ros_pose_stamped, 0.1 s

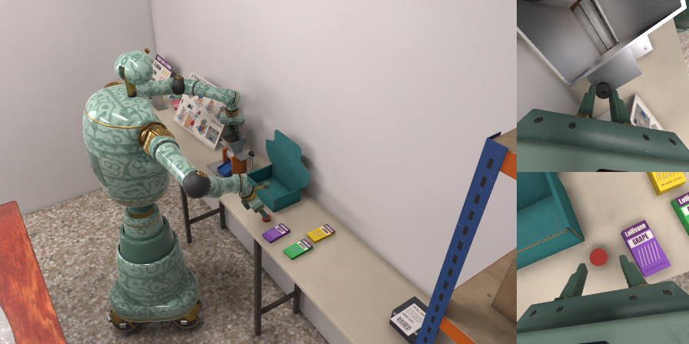R 384 -477 60, 48 -9 -87, -17 -99 1, 59. L 528 8 143, 1 -2 -100, -68 73 -2, 25. Base. Camera -442 -1697 1344, 44 68 -59, 84 -55 0
right_pose: {position: {x: 0.3838, y: -0.4770, z: 0.0599}, orientation: {x: 0.965, y: -0.081, z: 0.250, w: 0.025}}
right_gripper: {position: 0.0591}
left_pose: {position: {x: 0.5285, y: 0.0080, z: 0.1430}, orientation: {x: -0.364, y: 0.931, z: -0.009, w: 0.002}}
left_gripper: {position: 0.0250}
base: {forward: 0.0000, left: 0.0000, turn_left: 0.000}

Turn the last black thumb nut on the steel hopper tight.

right_pose: {position: {x: 0.3830, y: -0.4768, z: 0.0603}, orientation: {x: 0.965, y: -0.080, z: 0.249, w: 0.025}}
left_pose: {position: {x: 0.5253, y: 0.0068, z: 0.1434}, orientation: {x: -0.360, y: 0.933, z: -0.012, w: 0.000}}
left_gripper: {position: 0.0142}
base: {forward: -0.0001, left: -0.0001, turn_left: 0.000}
